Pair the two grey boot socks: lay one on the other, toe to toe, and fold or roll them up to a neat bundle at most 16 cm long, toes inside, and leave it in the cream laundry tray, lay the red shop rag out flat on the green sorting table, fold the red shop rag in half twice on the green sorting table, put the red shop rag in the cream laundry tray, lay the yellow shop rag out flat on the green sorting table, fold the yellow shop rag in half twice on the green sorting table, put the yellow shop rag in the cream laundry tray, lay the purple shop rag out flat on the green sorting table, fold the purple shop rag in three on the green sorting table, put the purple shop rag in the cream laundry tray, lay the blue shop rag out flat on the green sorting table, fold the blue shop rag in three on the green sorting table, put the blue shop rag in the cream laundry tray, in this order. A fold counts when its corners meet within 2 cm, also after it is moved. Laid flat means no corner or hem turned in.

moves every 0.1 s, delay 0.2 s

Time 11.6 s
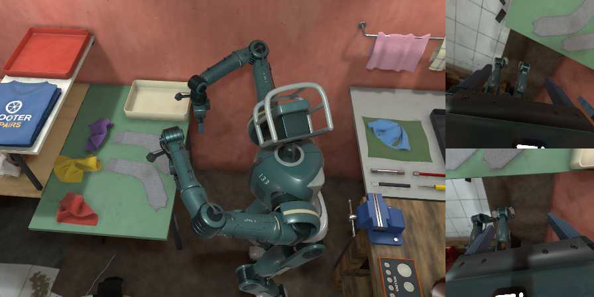C552 R472805530499600500491500600110e533749575 L459787448500600500491500600110e488744380

hold
B503498499
B511493495
B522486489
B533478484
B542472481
B549468478
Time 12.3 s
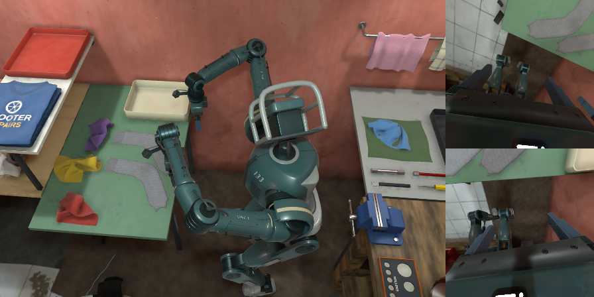C552 R468805535499600500493499600110e530749578 L452787453500600500493500600110e482744383

B553465476
B553464475
B552465475
B548468477
B543472480
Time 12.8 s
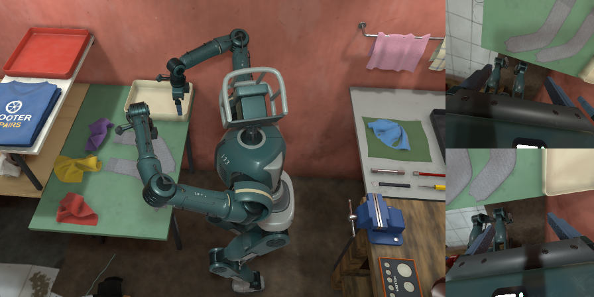C552 R447806559499600500502500600110e514749595 L425787479500600500502500600110e450744405

B535477484
B525484488
B513491493
hold
hold
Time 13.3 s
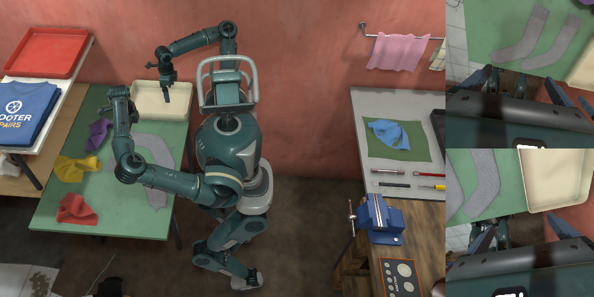C552 R434806577499600500508500600110e502749611 L406787499500600499508501600110e425744425

hold
hold
hold
hold
hold
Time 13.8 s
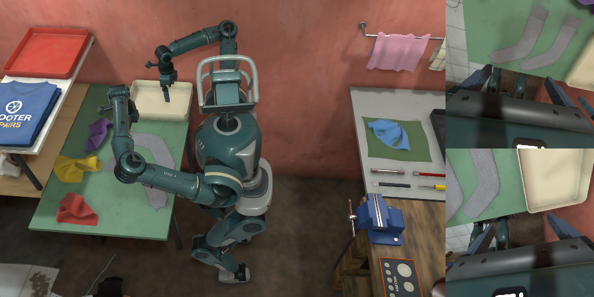C552 R434806577499600500508500600110e502749611 L407787499500600500508500600110e424744426

hold
R500500502500501500500
R499501504499502501500
R498502507497504501500
R498503509496505502500
R498505511496506502500e508514505
R497506513495508502500e508516505
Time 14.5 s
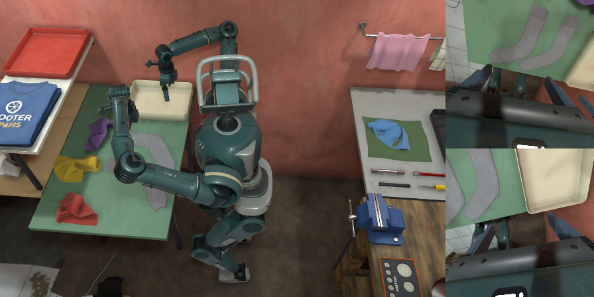C552 R434806579498600498511502599110e503751612 L407787499500600500508500600110e424744426

R496508513494508502500
R495512512493508502500
R493515511492508502500e503530507
R490517509491508501500e498534507
R488519505491506500500e493535506
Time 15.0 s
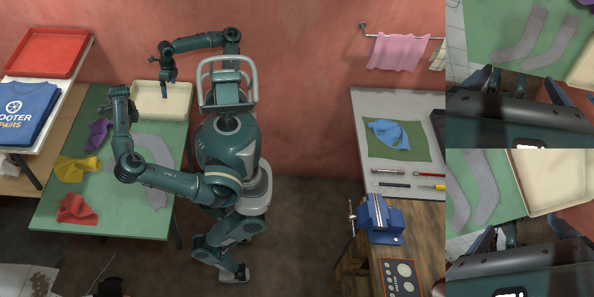C552 R432810586494599488524513596110e506761616 L407787499500600500508500600110e424744426

R485521500491505500500e489535505
R482522495492504500500e485536503
R479523490493502499500e477536501
R477522485494499498500e472528499
R474519480496498498500e468521497
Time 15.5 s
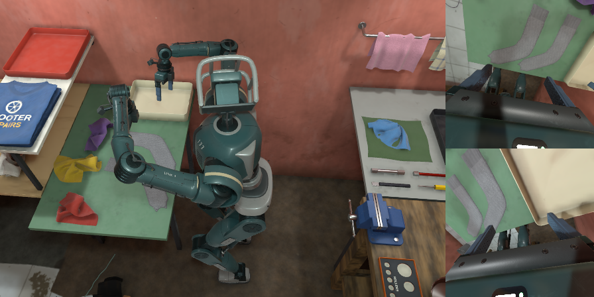C552 R425820587491596473535529589110e502780618 L407787499500600500508500600110e424744426

R472516477498497498500e463519494
R472513475500495498500e461514492
R472511475502494498500e459506490
R473507475505494499500e461501489
R474504476507493499500e461496487
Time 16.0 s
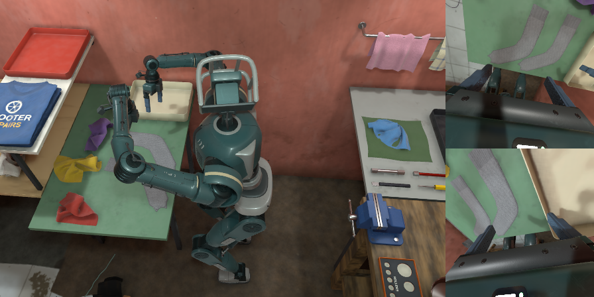C552 R411830577497594466532533589110e484792616 L407787499500600500508500600110e424743426

R476501479508493499500e463492486
R477498482509494500500e466486486
R479496485510495501500e470484486
R481494489510496501500e474485486
R483493492510497501500e478483487
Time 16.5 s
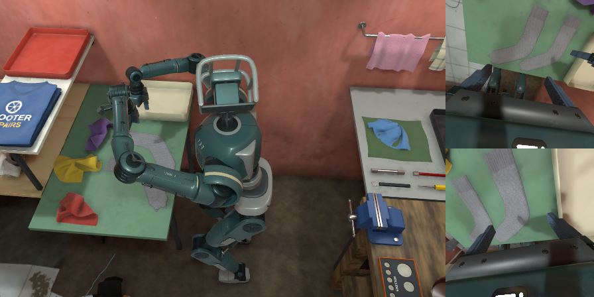C552 R398832565502597478522521595110e464789608 L407787499500600500508500600110e424744426

R486493494509497501500e483484489
R488493496508498502500e486487491
R490494497506498502500e489489491
R493495499505499501500e493490494
hold
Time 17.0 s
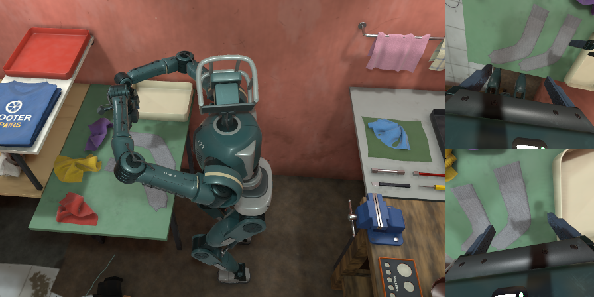C552 R389829560501600495516505599110e452781601 L407787499500600500508500600110e424744426

R499499500501500500500
hold
hold
R495507499500500500491 L506517503500496500491
R490514498500500500481 L512534506500492500481
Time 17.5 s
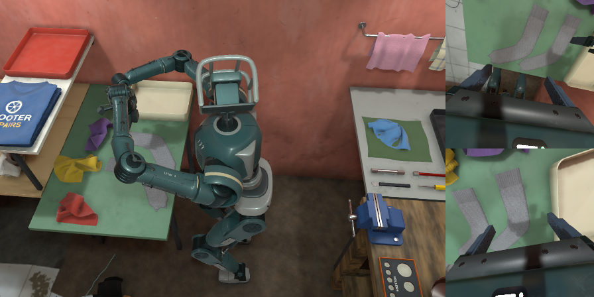C552 R387828560500600500515500599110e450778599 L407787499500600500508500600110e424744426

R488518498 L514543507500491500500
R488518499500500500482 L514542507500491500483e494511502
R489517499 L515541507500490500500e495510504
R488517499500500501490 L514540507500490500490e495511506
R488518499 L514541507500491500500e495513508
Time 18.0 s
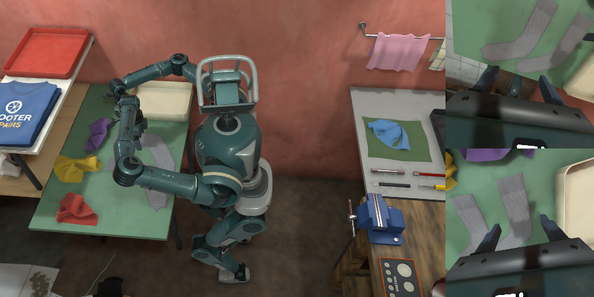C552 R382835559501600500515500599082e447781597 L413805502500600499494500600081e422749427

R488518499500500500490 L514541507501491500490e495515509
R488517498 L515542507501491500500e496514510
R488517498500500500490 L515541507500491500490
R489517498 L514541507500490500500
R488517499500500501490 L514541507500490500490
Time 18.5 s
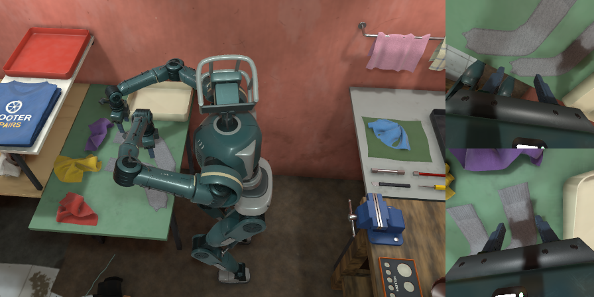C552 R376844558500600500515500599059e443785592 L421827505500600500477500597058e419755431

R488518499 L514541507500491500500
R488518498500500500490 L514541507501491500490
R488517498 L514541507501491500500e500518518
R489516498 L514538506500491500500
R494510499 L509524504
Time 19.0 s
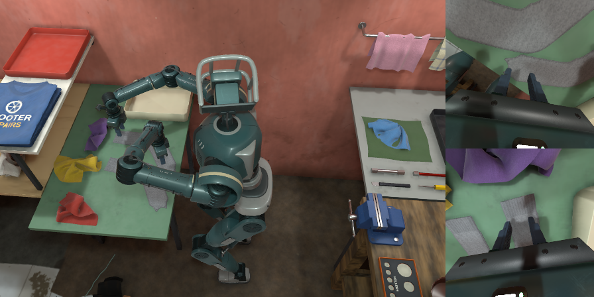C552 R370854557500600500515500599035e439789586 L428849509500600500460500591034e417765439

R498504500
hold
hold
hold
R500503500 L500504500
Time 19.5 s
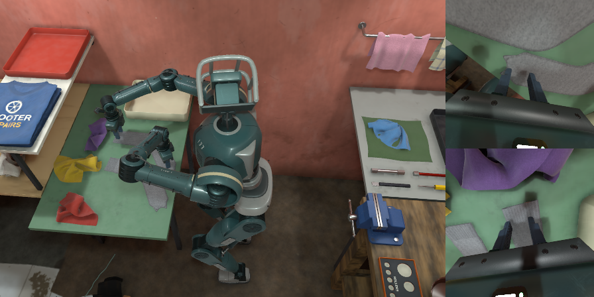C552 R367858557500600500515500599035e437792583 L431858510500600500454500589034e417770444

R500507500 L500507500
R500509500 L500509500
R500509500 L499509501
R500509500 L500509501
R500509500 L500509500
hold
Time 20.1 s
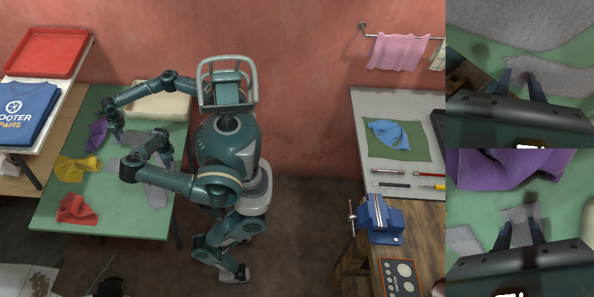C552 R368861557500600500515500599035e437793582 L431861511500600500454500589034e417772445

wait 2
L500500500
hold
R500501500 L500501500
R500502500 L500502500
R500504500 L500503500
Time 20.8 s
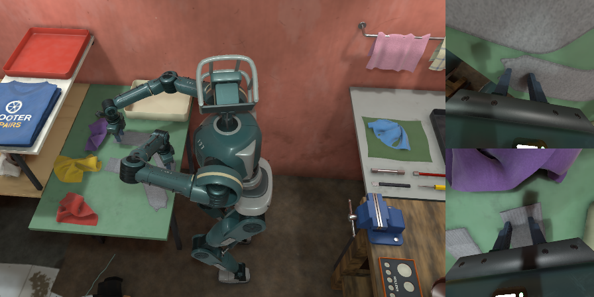C552 R368863557500600500515500599035e437794582 L431863511500600500454500589034e417774445

R500504500 L500504500
R500503500 L500503500
hold
hold
hold
R500501500500500500495 L500501500500500500495
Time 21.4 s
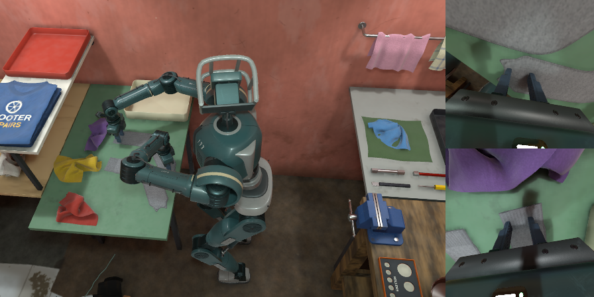C552 R367864557500600500515500599035e437795581 L431865511500600500454500589034e417775445

hold
hold
hold
R500501500500500500495 L500501500500500500495
hold
hold
